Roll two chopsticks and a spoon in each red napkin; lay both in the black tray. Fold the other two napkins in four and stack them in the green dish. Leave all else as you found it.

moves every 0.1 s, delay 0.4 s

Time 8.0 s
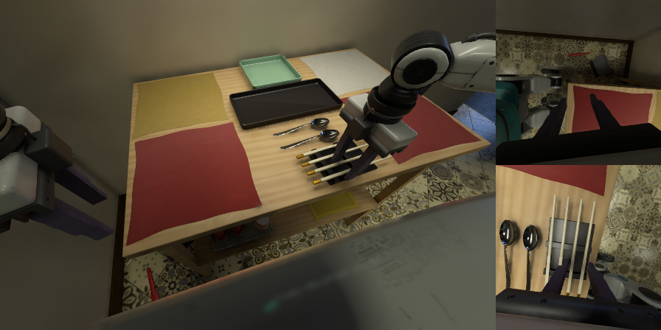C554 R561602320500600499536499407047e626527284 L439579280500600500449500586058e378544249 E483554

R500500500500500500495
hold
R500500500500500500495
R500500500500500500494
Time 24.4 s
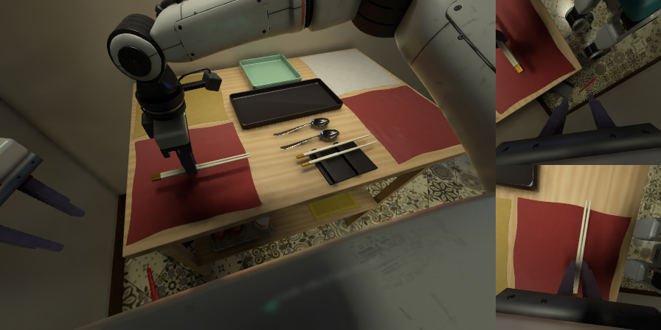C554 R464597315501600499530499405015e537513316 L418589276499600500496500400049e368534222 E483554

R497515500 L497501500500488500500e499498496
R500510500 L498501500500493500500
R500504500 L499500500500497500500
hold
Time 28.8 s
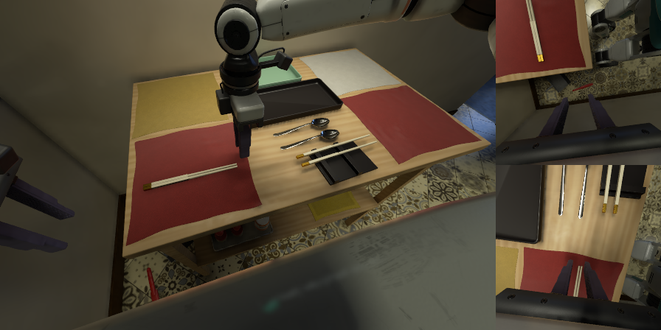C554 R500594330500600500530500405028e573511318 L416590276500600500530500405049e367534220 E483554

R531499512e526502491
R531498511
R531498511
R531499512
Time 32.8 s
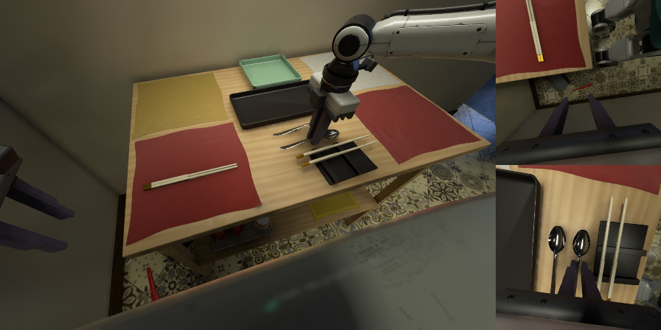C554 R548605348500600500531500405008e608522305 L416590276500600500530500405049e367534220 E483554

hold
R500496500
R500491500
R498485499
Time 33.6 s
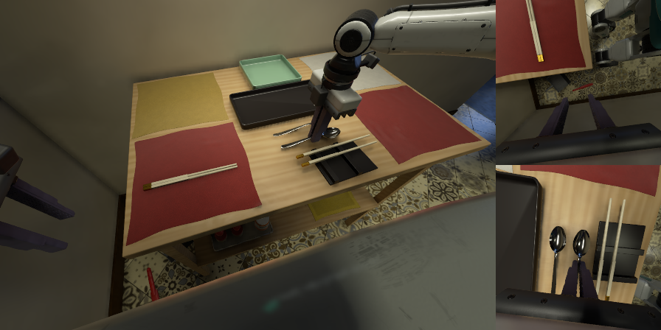C554 R548603348500600500531500405006e608521304 L416590276500600500530500405049e367534220 E483554

R478497490
R476499489
R475499488
R475500488e485494508
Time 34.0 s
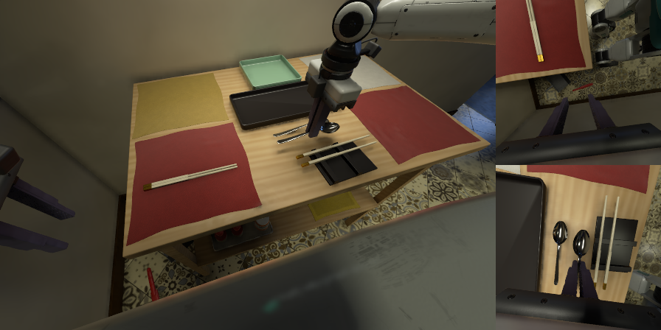C554 R544597346500600500530500405006e607518305 L416590276500600500530500405049e367534220 E483554

R475500489e483493508
R475499489e483494508
R475499488e483496508
R475500488e482496508
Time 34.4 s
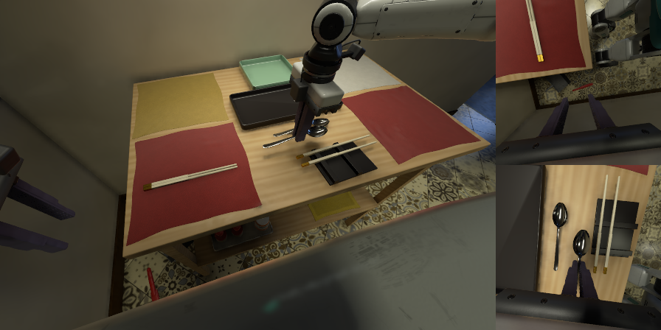C554 R533596341500600500530500405006e601517308 L416590276500600500530500405049e367534220 E483554

R475500489e481496508
R475499489e481496507
R475499489e479497507
R475499489e480497506
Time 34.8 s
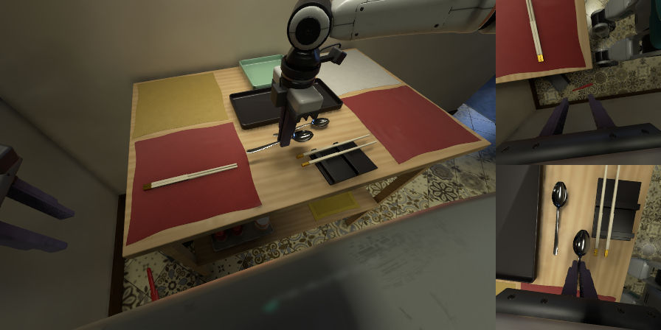C554 R521596335501600500530500405006e591513313 L416590276500600500530500405049e367534220 E483554

R475499489e479497506
R476499489e479497505
R476499489e479496504
R475500488
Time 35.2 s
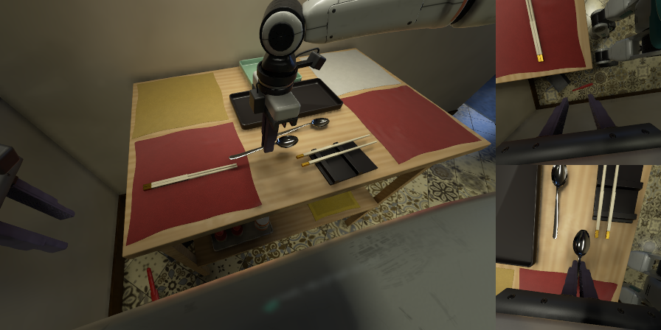C554 R510595330500600500530500405006e582512316 L416590276500600500530500405049e367534220 E483554

R475500488
R475500489
R475499489
R475499488
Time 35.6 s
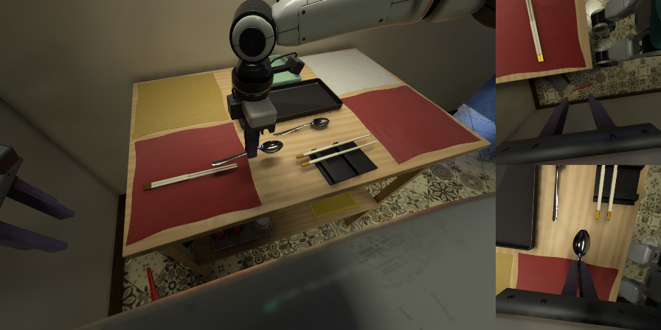C554 R500595325500600500530500405006e572510318 L416590276500600500530500405049e367534220 E483554

R475499488500500501500e476498500
R476500489e476497499
R476501490e475498498
R476502489
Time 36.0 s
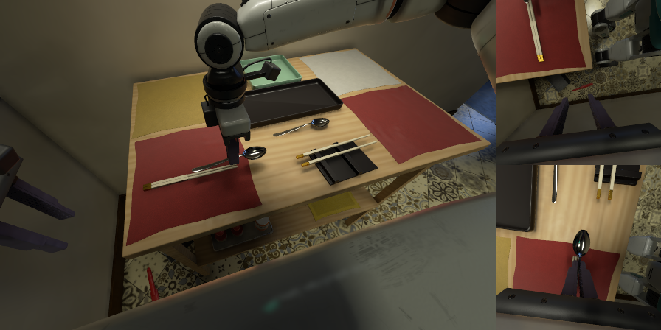C554 R489595320501600500530500405006e562510319 L416590276500600500530500405049e367534220 E483554

R475503489
R475504489
R476505489
R478506490
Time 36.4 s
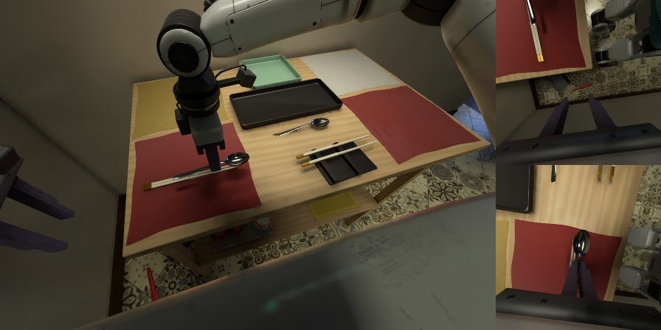C554 R478595315500600500530500405006e551510318 L416590276500600500530500405049e367534220 E483554

R480509491
R484512494
R489514496e488506498
R495513498e492505499
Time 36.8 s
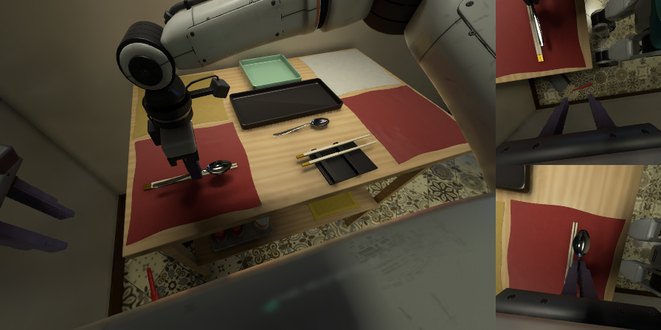C554 R468598311500600500530500405006e540512317 L416590276500600500530500405049e367534220 E483554

R499510499e496504500
R500505500
hold
hold
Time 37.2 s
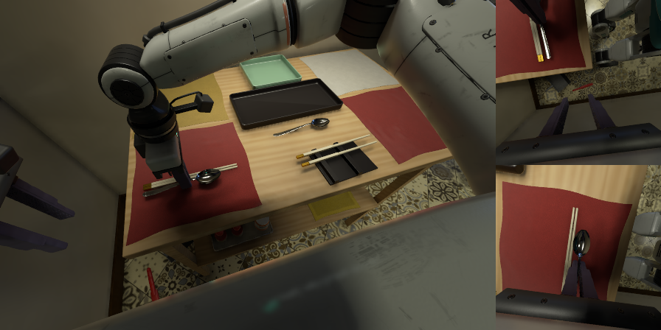C554 R463603309500600500530500405006e535515316 L416590276500600500530500405049e367534220 E483554

R500500500
R500501500499500499509
hold
hold
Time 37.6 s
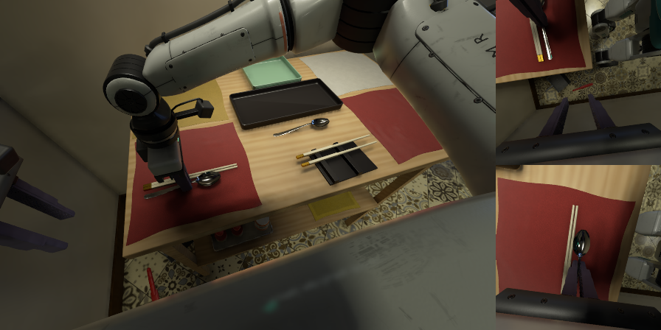C554 R463605309500600500530500405006e534516316 L416590276500600500530500405049e367534220 E483554

hold
hold
hold
hold
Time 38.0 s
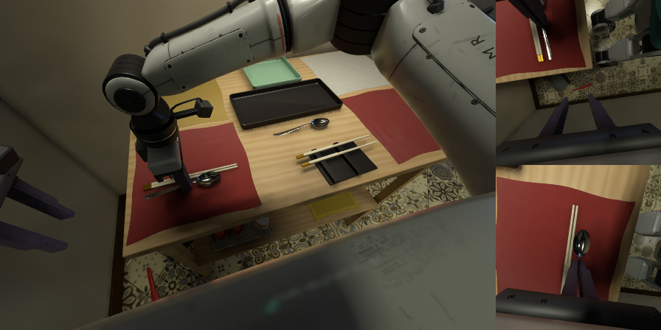C554 R463605309501600499530499405006e534516316 L416590276500600500530500405049e367534220 E483554

hold
R500498500
R500495500
R501490501
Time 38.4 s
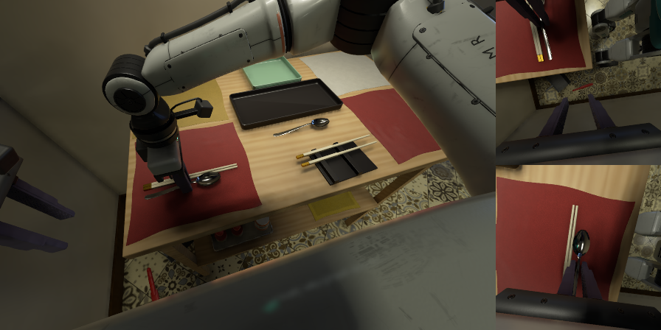C554 R463605309501600499530499405015e534516316 L416590276500600500530500405049e367534220 E483554

R501486501
R501486500
R503487498501499501503
R506490498
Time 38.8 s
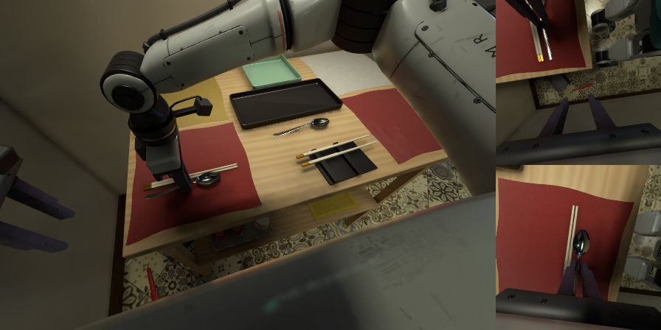C554 R463603309500600499530499405015e534516316 L416590276500600500530500405049e367534220 E483554

R509493498500500500504
R513497496
R515499495e513493501
R516500496 L503500501
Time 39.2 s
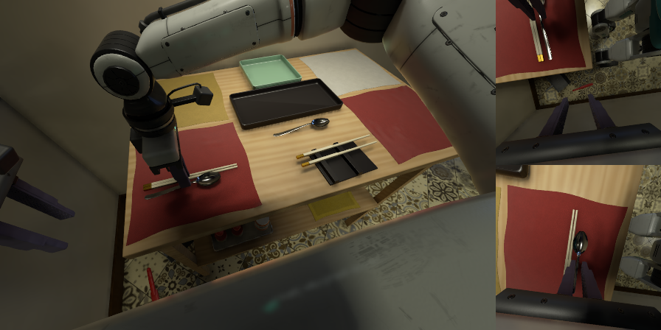C554 R464597308499600501531501405016e537512316 L416590276500600500530500405049e367534220 E483554

R516500496500500500505 L507501502500500500497
R516500496 L513503503
R516500495 L518505504
R515500495 L521505506
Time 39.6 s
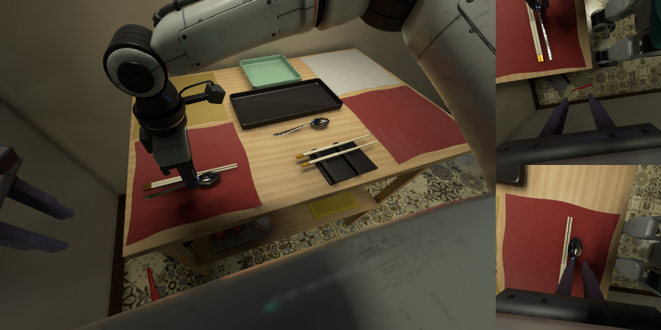C554 R470596307500600500530500405019e543509317 L416590277500600500530500405049e367534221 E483554

R515500495500500500505 L521505506500500500497
R516500496 L521505505
R516500496 L522505505
R516500495 L522504506
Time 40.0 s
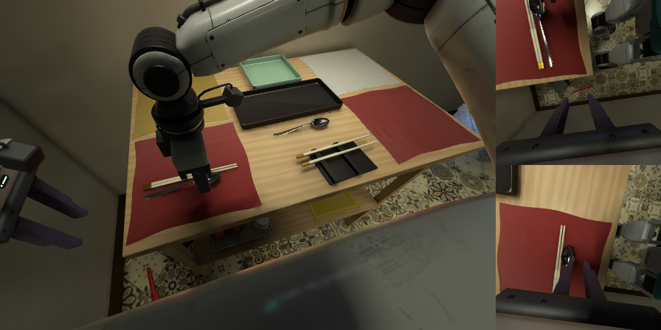C554 R476596305499600500530501405024e547509317 L422591278499600500530500405046e368534225 E483554

R515500495499500499504e512495499 L521504506500499499496
R515500495 L521505506
R516500495500500499503 L521505506
R515502496 L522505506e512499522
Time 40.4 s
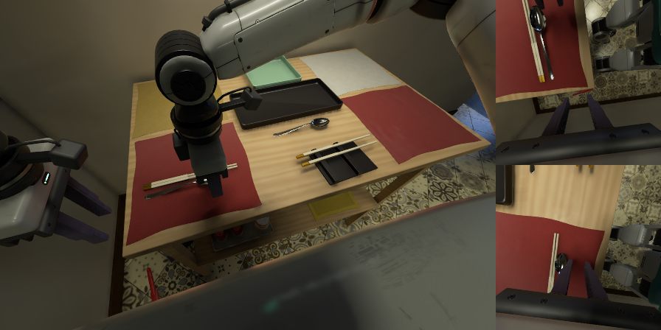C554 R484596303499600501530501405029e555508318 L433593281499600500530500404043e372535238 E483554

R513503496 L521505506500500500497
R509506497 L519506506
R506510498 L516509504
R503513499 L511513502
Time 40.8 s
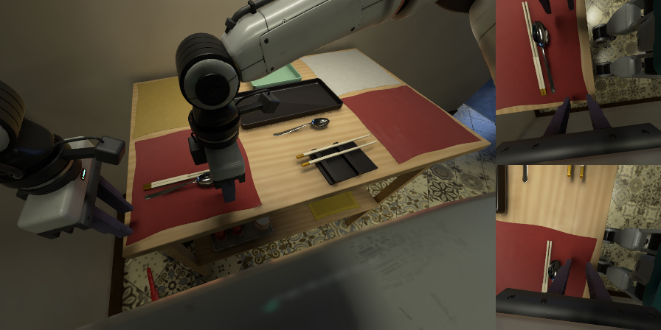C554 R491597301500600500530500405036e560506318 L442596283500600500530500405039e377536247 E483554

R501514500 L506515502
R500511500 L503512501
R500507500 L501508500
L500504500
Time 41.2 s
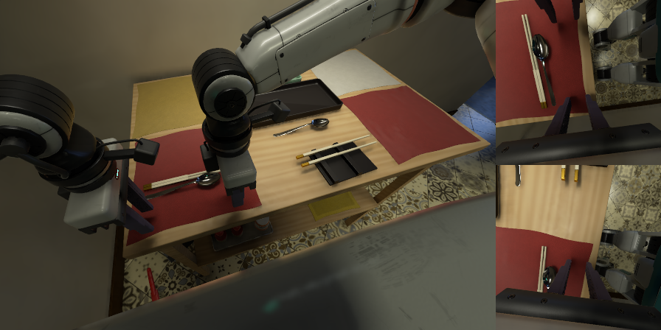C554 R494601300500600500530500405036e562508318 L449600285500600500531500405036e381538254 E483554

hold
hold
L500500500
R500500500
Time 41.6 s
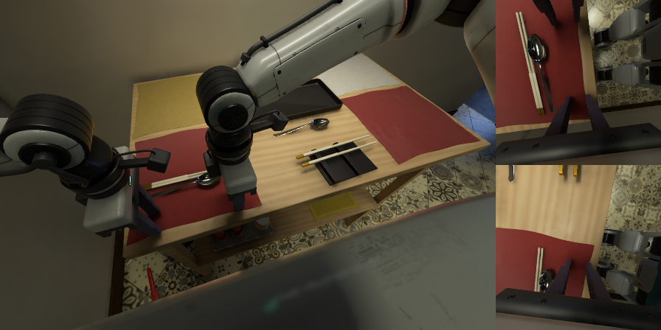C554 R494604300500600500530500405036e561510319 L450604286500600500530500405036e381540255 E483554

R500502500500501501500 L499502502
R500504500 L499504503500501500500
R500504500 L499504502
R499503500 L500504501
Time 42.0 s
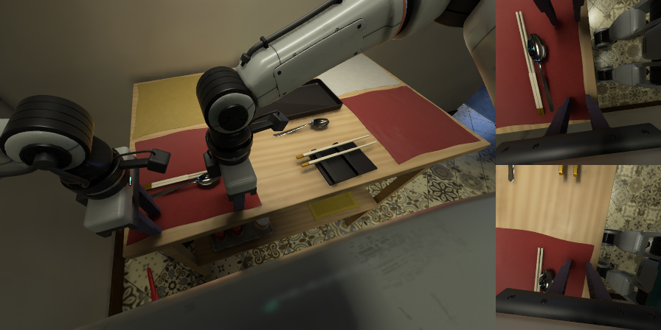C554 R494604300500600500531500405036e561510319 L450604286500600500530500405036e381540254 E483554

R499502500
R500501500
hold
hold
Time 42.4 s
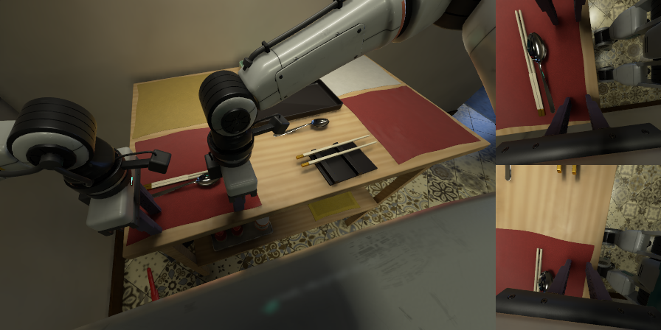C554 R494605300499600500530500405036e561511319 L449606287500600500530500405036e381541254 E483554

R500501500
R500502500 L500502500
R500503500 L500503500
R500503500 L500504500
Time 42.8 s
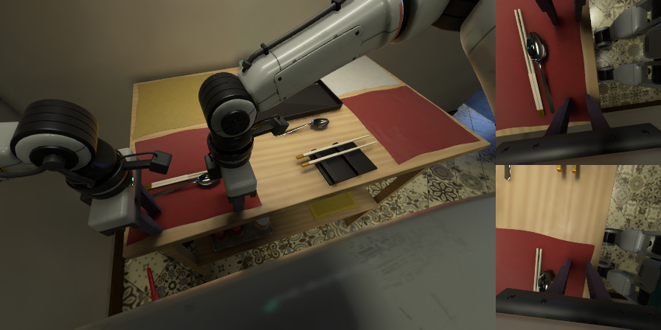C554 R494606300499600500530500405036e561511319 L449606287500600500530500404036e381541254 E483554

R500503500 L500504500
hold
R500502500
hold
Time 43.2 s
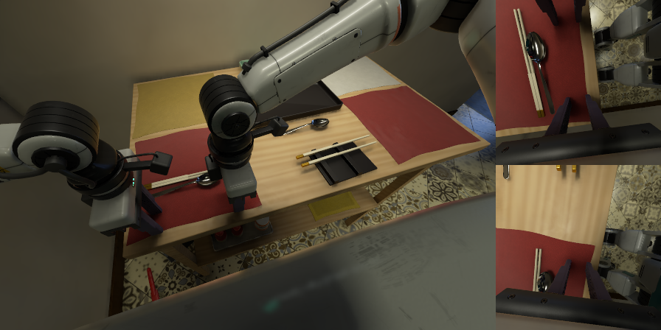C554 R494607300499600500530500405036e561512320 L449606287500600500530500404036e381542255 E483554

hold
hold
L500503500
hold
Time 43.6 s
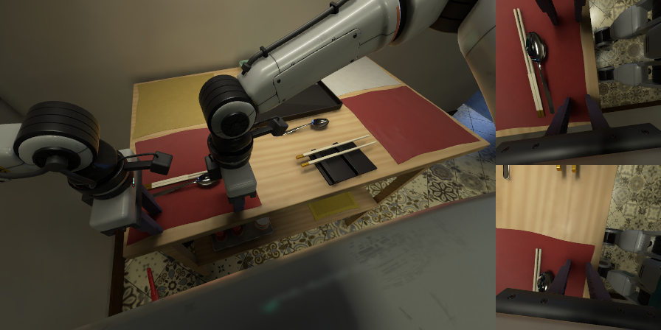C554 R493607300499600500530500405036e561512320 L449606287500600500530500404036e381542255 E483554

hold
R500502500500500500494 L500503500500500500493
R500502501 L500503501
R499502502500500500490 L499504502500500500490
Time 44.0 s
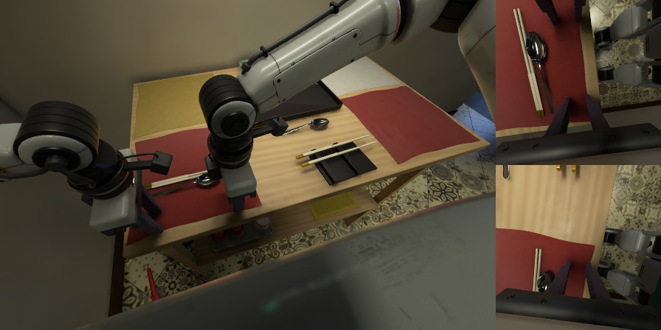C554 R493606300499600500530500405036e561512320 L449606287500600500530500404036e381542255 E483554

R499502503 L499503502
R499502503500500500495 L499503502500500500494
L499504503
R500502503500500500495 L499504503500500500496
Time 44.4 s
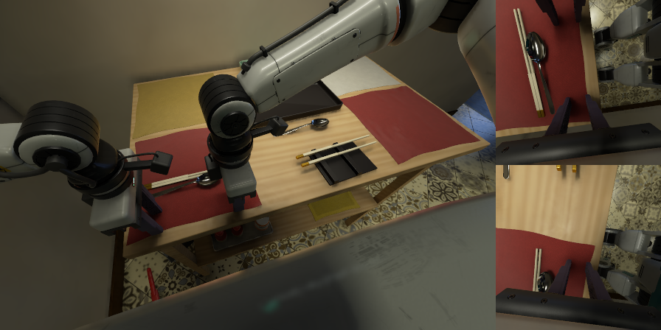C554 R493606300500600500530500405026e561512320 L449606287500600500530500404027e381542255 E483554

R499502503 L498503503
R499502503500500500496 L498503502500500500494
R499502503 L498503503
R500503503501500500496 L499504502500499500497
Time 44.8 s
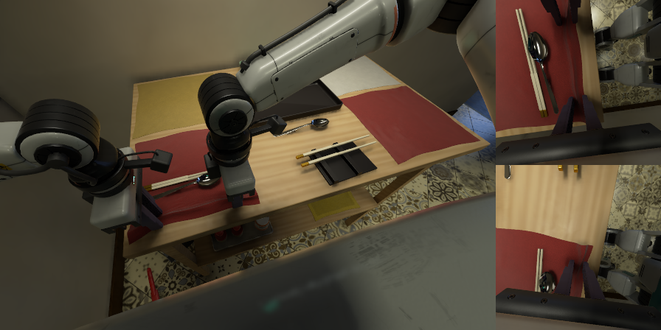C554 R493606301500600500530500404017e561512320 L449606288500600500529500404018e382542255 E483554

R500503503 L499504502
R500503503500500500497 L499503503500500500497
R499503504
R499503504 L499503503
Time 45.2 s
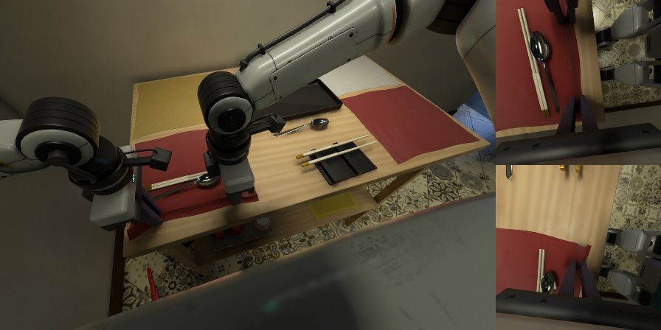C554 R493606301500600500530500404008e561512320 L449606289500600500529500404009e381542255 E483554

R500502503 L498504503
R500503503
L499503502
hold
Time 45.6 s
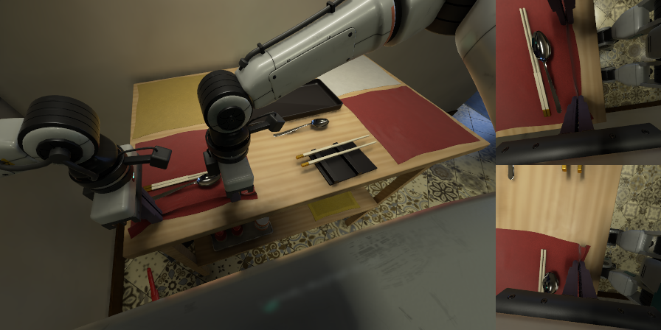C554 R492606302500600500529500404004e561512320 L448606289500600500530500405003e382542255 E483554

hold
hold
R500501502 L499501501
R499499503 L499499501
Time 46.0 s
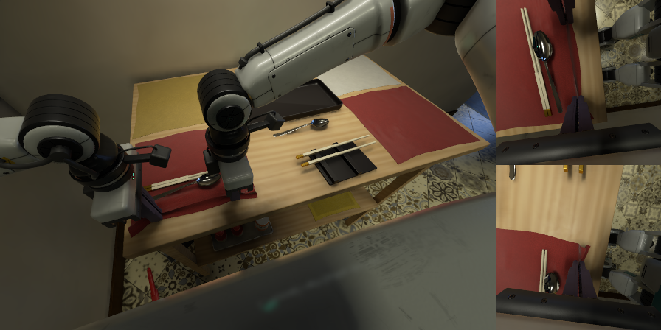C554 R492606303500600500529500404004e561512320 L448606290500600500530500405003e382542255 E483554

R499495504 L499495503500500500495
R499491505500499500500 L499491504
R498490506499499499500 L498490504498500500500
R498491507497500499500 L498490505496500499500
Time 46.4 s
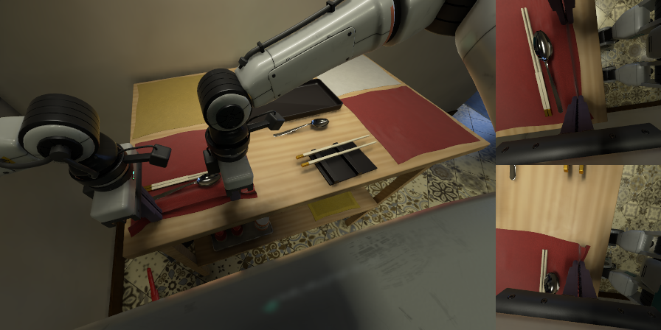C554 R492606303500600500529500404002e561512320 L448606290500600500530500405002e382541255 E483554

R498492507496500499500 L498492507496500499500
R498492507495500498500 L498493507496500499500
R498493507495500498500 L498494507495500498500
R498495507495500499500 L497495508495500498500
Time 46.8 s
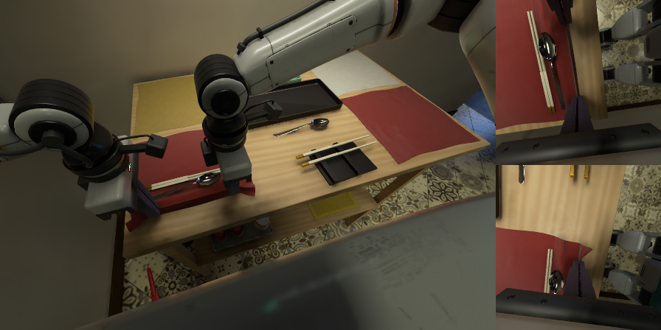C554 R492602306501600498530498405002e562512319 L447602292501600497530497405002e382540256 E483554

R498496508495500499500 L497496508496500499500
R498497509495500498500 L498497508496500499500
R497498508496500498500 L497498508495500499500
R497498508496500499500 L497498508495500499500
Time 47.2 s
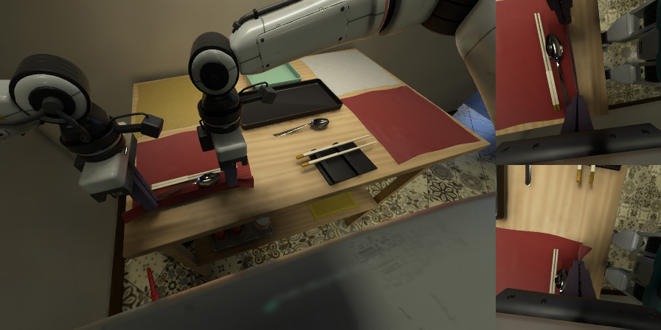C554 R491599309503599490530490405002e562513320 L447599295504599490530489405002e384539258 E483554

R498499509496500499500 L497499508496500499500
R498500508495500498500 L497500508496500499500
R497501508495500498500 L497501508495500499500
R497501508496500499500 L497502508495500499500
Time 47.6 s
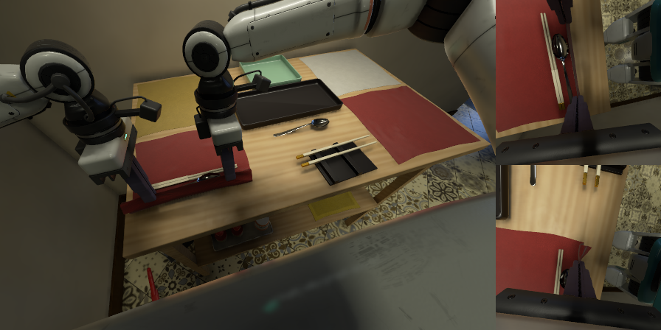C554 R490598312505598483530483406002e560515320 L445598299505598483529482406002e386539260 E483554

R498502509496500499500 L498502508495500498500
R498502509496500498500 L498502508496500498500
R497503509495500498500e488505500 L497503508496500499500
R497504509495500498500 L497503508495500499500
